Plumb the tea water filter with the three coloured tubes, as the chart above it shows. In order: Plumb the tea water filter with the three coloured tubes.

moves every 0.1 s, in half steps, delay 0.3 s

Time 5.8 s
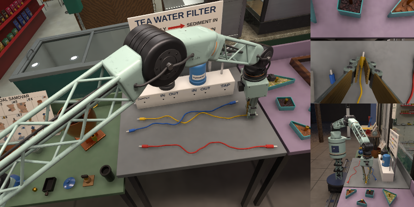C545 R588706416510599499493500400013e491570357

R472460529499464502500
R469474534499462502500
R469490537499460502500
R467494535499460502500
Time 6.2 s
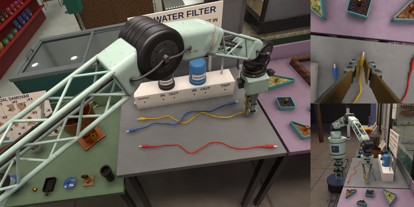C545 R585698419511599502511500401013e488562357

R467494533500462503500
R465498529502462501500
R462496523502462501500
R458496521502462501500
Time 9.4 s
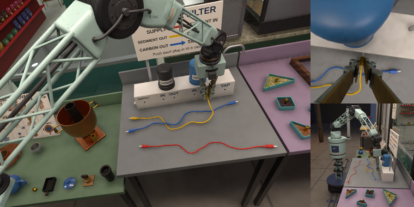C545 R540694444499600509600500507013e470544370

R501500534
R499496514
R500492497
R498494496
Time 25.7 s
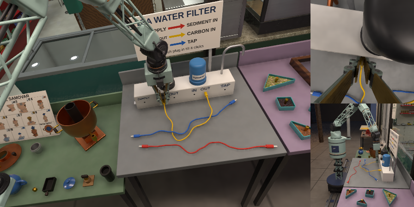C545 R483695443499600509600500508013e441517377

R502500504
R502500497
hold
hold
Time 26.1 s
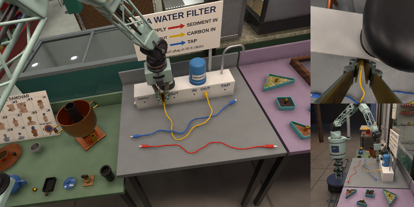C545 R483695444499599510600500508013e441518378

hold
hold
hold
R500500497500502500514
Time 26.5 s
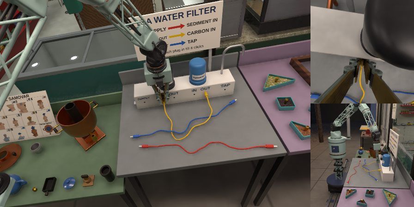C545 R483695444499599511600500508013e441517377

hold
hold
hold
hold
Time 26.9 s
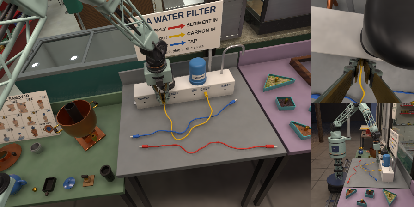C545 R483695444499599511600500507015e441517377

hold
R500494497500496500500
R501480493500490500500
R498464483500480500500
R489452469500470500500
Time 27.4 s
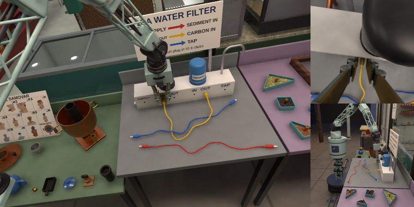C545 R483695443499599511600500508027e441517377

R479458456499464502500
R468476450499460502500
R462494448497460500500
R458502447497460500500
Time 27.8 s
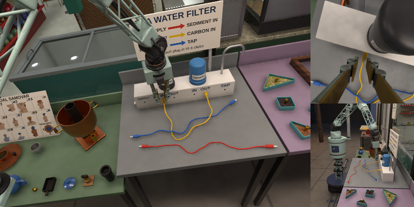C545 R481686437498599511596499528028e439509371

R457502448499460502500
R458504450498460503500
R458504450496460502500
R458508450496460502500
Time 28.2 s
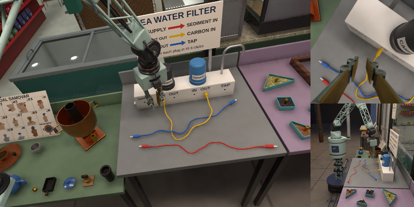C545 R472686426495599510584498555028e437503367

R457514451499460502500
R459518452499462502500
R461522452498462503500
R462528455496460502500
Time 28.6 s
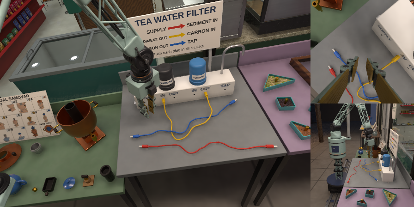C545 R463687415493599508564499577027e435499365

R465532457497460500500
R465532460499460502500
R471528465499466502500
R481522475499478502500
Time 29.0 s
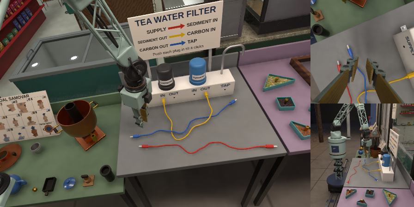C545 R455693406491599505538499592027e435500365

R488514486497488500500
hold
hold
hold
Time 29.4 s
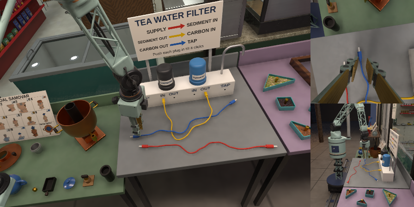C545 R450698400490599503521499598028e435502367

hold
R493504499500494500500
R488506499500484500500
R487510497500474500500
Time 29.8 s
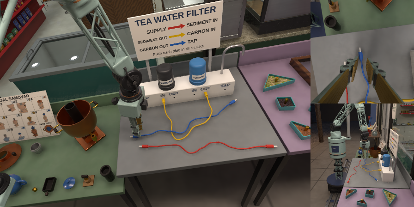C545 R450698400490599502520500598028e435502367

R487512497500468500500
R490522497500474500500
R493528499500484500500
R497528498499492502500
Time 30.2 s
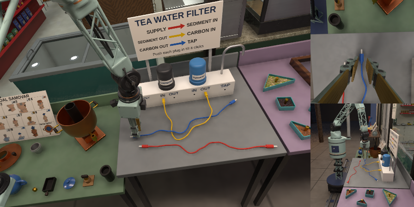C545 R448700400490599500503500600028e434504369

R498520499
hold
hold
hold
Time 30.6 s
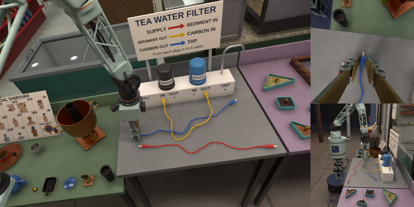C545 R447705399489599499495501600027e436508373

R500500500501500498472
hold
hold
hold
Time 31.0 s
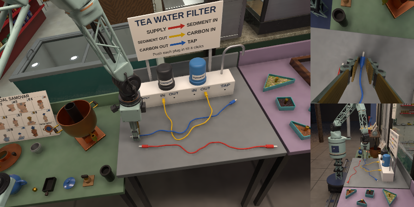C545 R447705399489599499495500600028e436508373

hold
hold
R500492500500504500500
R500480503500510500500
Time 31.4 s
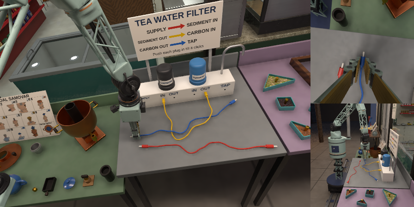C545 R447705399490599499495500600013e436508373

R503458512500520500500
R507434523499530502500
R516430535499536502500
R529444548500538503500
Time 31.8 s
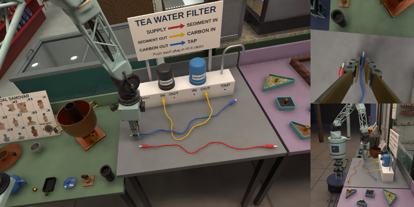C545 R447701400490600501503500600013e434504370

R537466557500538503500
R541478558500538500500
R545486553501538498500
R550490549501540498500
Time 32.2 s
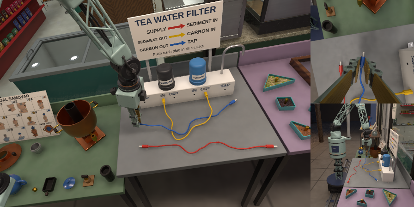C545 R452689410490599503531501595013e431498366

R557492544503540500500
R558494540503538500500
R563496534502538497500
R565498528502538497500
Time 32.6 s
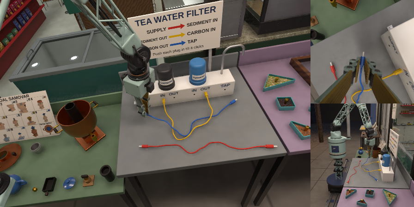C545 R463686420490599505557502582013e434501367

R567500525502538497500
R570500521502538497500
R568502520502538497500
R569502519502538497500
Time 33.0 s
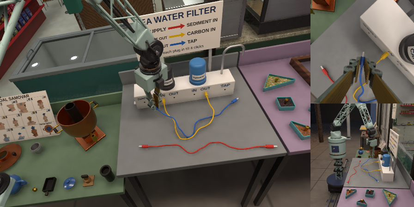C545 R477685427492599507578501563013e440505367

R567508522501538498500
R559520526500540497500
R545534527501540496500
R527538527501538496500
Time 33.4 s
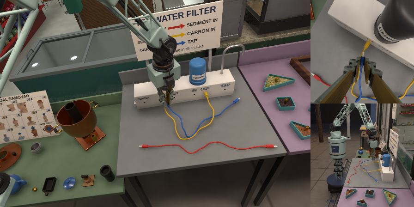C545 R491686431494599509592502539013e446511367

R516534522502532497500
R506526515502520497500
R502514507502510497500
hold
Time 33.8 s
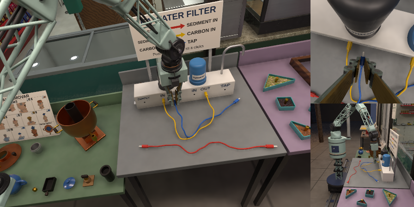C545 R498693437497600509599501512013e450519371

hold
R498500499500500500500
hold
R498500506
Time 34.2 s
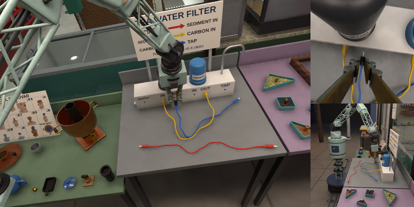C545 R498695438499599511600500507013e450520372

R498500516
R497502523
R497502523
R498500522
R500500523
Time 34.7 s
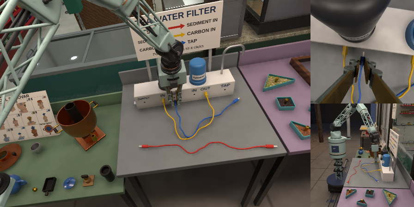C545 R498695440499599510600500507013e449521373

R499502524
R498502522
R498502522
hold
